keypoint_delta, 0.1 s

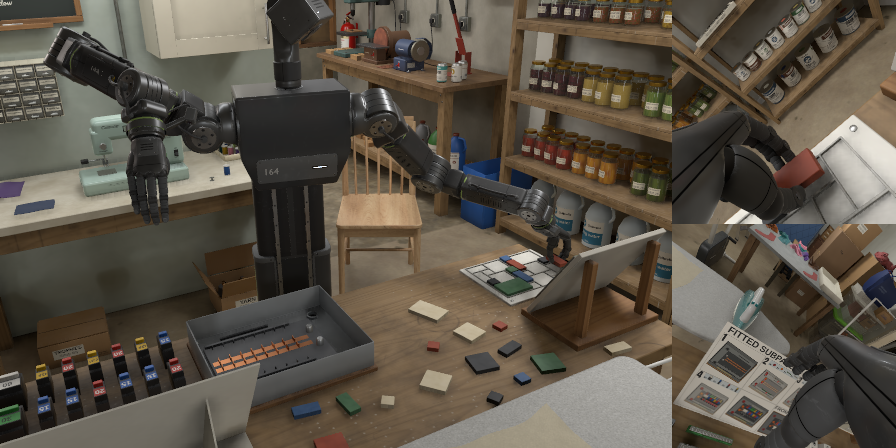R -307 376 944, 0 100 0, 22 0 -98, 81, tips 13 -10 103, 18 89 104, 3 90 105, -11 90 102, -24 88 86. L 601 795 1509, 0 100 0, -90 0 -44, 22, tips 13 -23 104, 20 -58 105, 6 -58 105, -8 -36 47, -18 -35 43. Base. Camera 837, -1 41 91, 100 3 0

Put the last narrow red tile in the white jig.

R500500500 L500503500514501507487501494t501489497i499506499m500505498r500500500l501501501 B500500500
